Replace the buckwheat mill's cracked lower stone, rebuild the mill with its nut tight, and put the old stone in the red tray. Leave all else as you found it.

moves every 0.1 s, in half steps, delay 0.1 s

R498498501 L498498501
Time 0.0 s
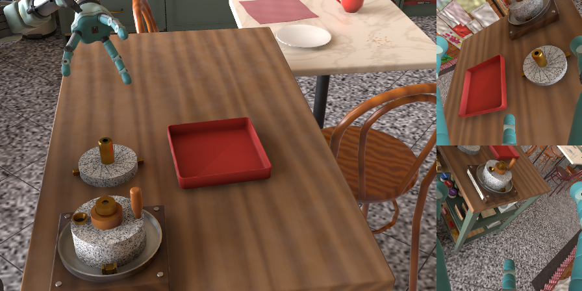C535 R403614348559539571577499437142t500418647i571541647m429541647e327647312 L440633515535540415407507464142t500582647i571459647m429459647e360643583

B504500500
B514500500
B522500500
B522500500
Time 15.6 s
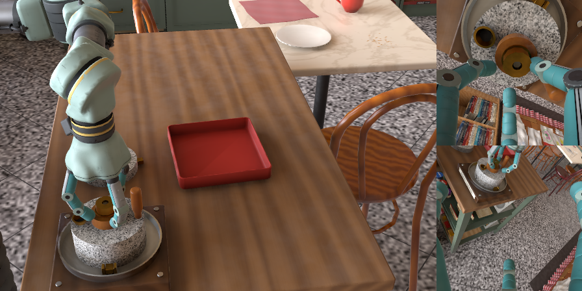C535 R412614347558539571577499437142t500418647i571541647m429541647e335647311 L454650417501600501537499593042t500535649i523487647m478488646e435593485

L468496544t500484496
L497496550500500500500t500487496
L523498549t500498499
L542500542t500503501
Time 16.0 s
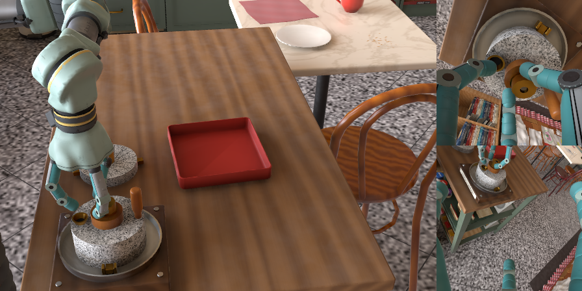C535 R410614347559539571577499437142t500418647i571541647m429541647e335647311 L447649423500600500537500593034t500521645i523487647m477484647e435593493

L554500530t500505502m501509499
L559500512m501516499
L549500492m504520498
L532498465
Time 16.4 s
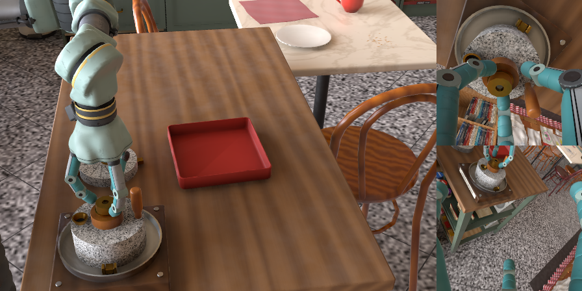C535 R411614347559539571577499437142t500418647i571541647m429541647e335647311 L455649427500600500537500593039t500525646i523487647m475482647e436594496

L512496452m501501500
L496498444i491500499m499498501
L477498447i485495499m499497501
L462498458i479492498
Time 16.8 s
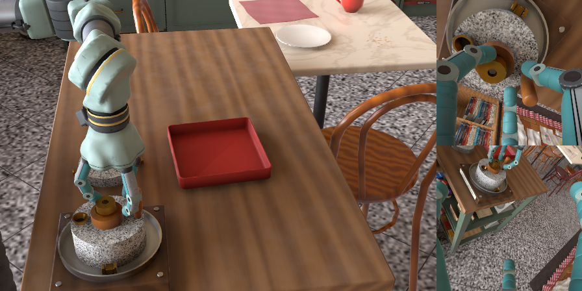C535 R411614347558539571578499437142t500418647i571541647m429541647e335647311 L458649422499600501538500593043t500525647i539497647m479489646e435595487

L455498484i480497496
L444496507i494498499
L440496527t500495499i501499501
L443498538t500489497i504499501
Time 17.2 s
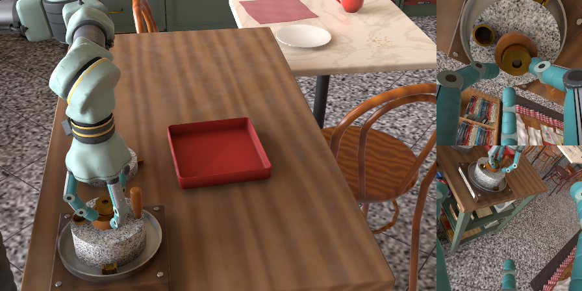C535 R412614346558539571577499437142t500418647i571541647m429541647e335647311 L455649417501600501537499593038t500534649i518488645m478488647e435593485

L466498545t500485497
L497498548t500488497
L525498548t500498500
L544500541t500503500
